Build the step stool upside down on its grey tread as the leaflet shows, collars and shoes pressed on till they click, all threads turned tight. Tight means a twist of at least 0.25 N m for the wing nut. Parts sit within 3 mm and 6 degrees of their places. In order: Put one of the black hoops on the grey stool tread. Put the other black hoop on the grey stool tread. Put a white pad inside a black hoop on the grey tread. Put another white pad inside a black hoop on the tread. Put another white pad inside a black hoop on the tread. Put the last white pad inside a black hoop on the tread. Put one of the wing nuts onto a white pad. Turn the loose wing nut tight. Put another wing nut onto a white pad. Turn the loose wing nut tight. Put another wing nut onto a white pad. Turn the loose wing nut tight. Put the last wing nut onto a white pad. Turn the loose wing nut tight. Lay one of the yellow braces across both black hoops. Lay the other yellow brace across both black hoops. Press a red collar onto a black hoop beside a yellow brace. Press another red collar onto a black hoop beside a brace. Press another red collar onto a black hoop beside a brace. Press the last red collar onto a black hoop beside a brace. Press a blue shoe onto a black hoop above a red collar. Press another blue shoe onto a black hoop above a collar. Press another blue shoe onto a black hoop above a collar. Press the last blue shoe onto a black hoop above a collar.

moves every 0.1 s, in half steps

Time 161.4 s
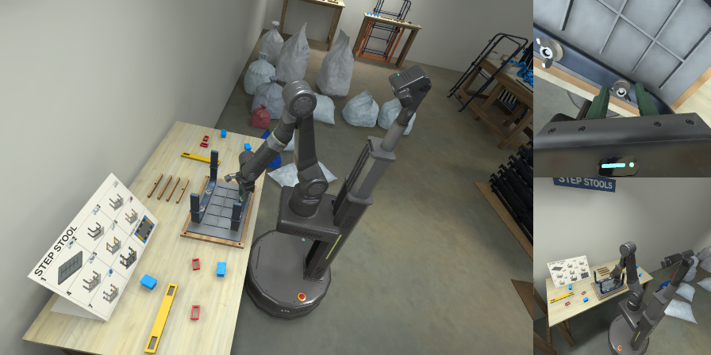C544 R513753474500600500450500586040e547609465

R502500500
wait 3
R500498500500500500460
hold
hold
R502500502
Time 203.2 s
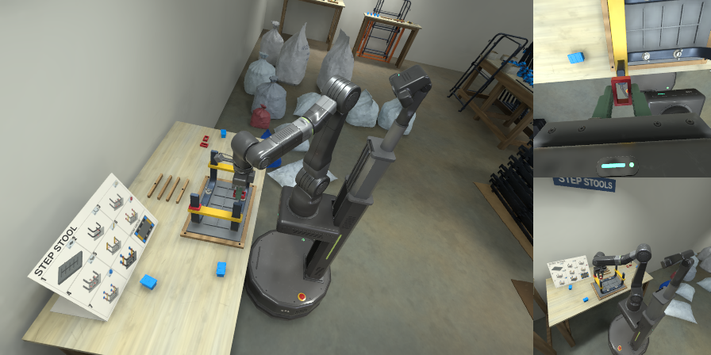C544 R508695425500600500510500599027e582601468

R500500502
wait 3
R500500500
R500502500
hold
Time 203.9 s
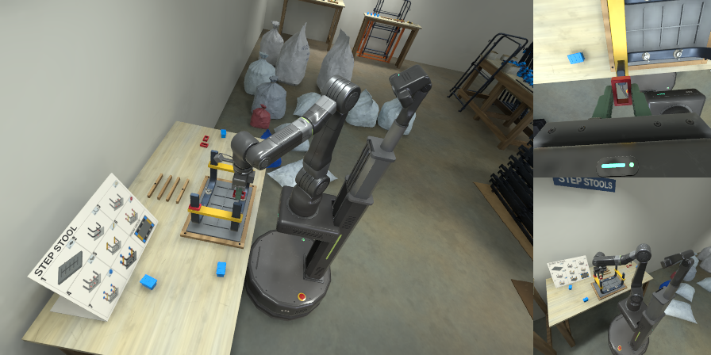C544 R508696425500600500510500599027e581601468

hold
hold
R498518500
R498536500
R498542500
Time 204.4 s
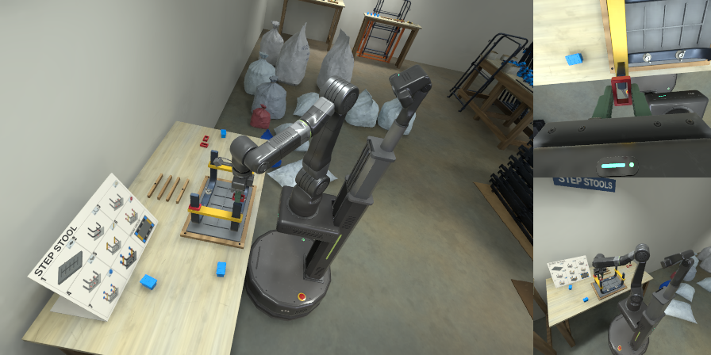C544 R508701425500600500510499599027e580601466

R500538500
R502532500
R500526500
R500530502
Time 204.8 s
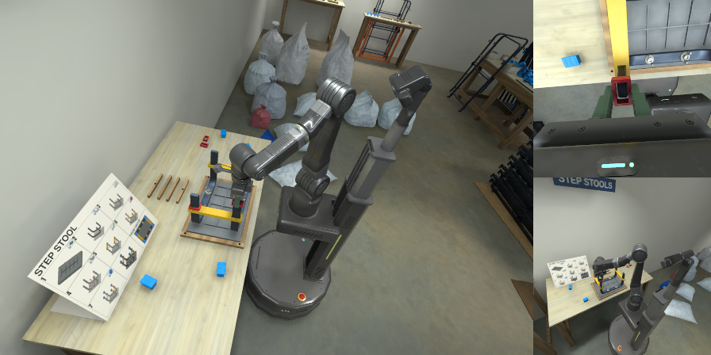C544 R508708425500600501510499599027e577602464

R500536502
R500548502
R500554502
R500554502
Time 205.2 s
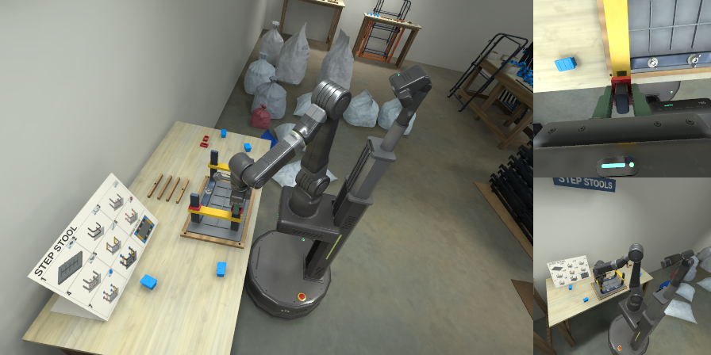C544 R508719425500600500510500599027e572603460

R500548502
R500536502
R500526500
R500520500
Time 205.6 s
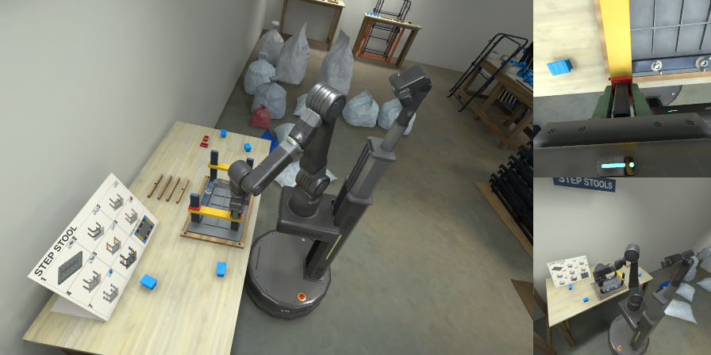C544 R508726425500600501510499599027e568604456

R500520502
R500520502
R500528502
hold
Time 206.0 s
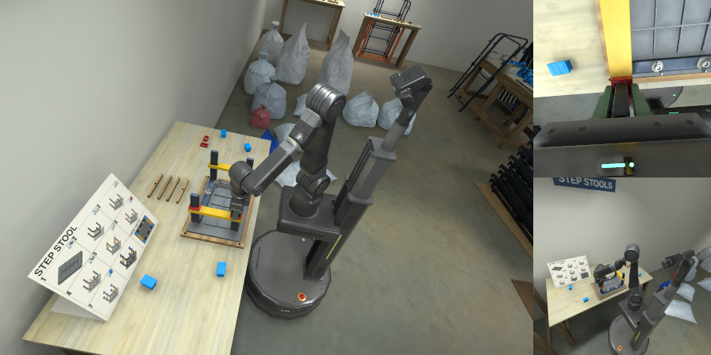C544 R508727425499600500510500599027e567604455

hold
R500512502
R500498502
R500496502
hold
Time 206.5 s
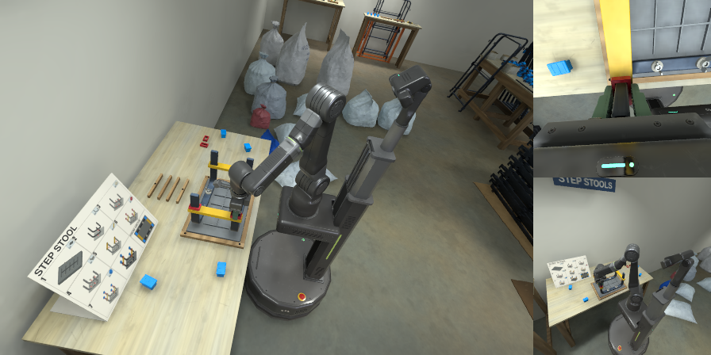C544 R508727425499600500510500599027e568605456

hold
R500496502500502498523
hold
hold
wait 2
